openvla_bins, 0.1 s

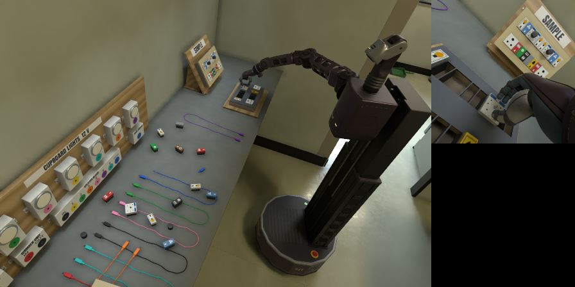R 193 -386 1781, -11 70 70, -93 -32 18, 20, tips 13 23 105, 20 56 105, 5 56 105, -8 34 56, -18 33 50. Base. Camera 1026, 10 -71 -70

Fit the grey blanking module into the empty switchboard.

128 122 122 128 128 128 160 128 123 128 128 133 128 128 132 128 128 128 128 128 128 128 128 128 128
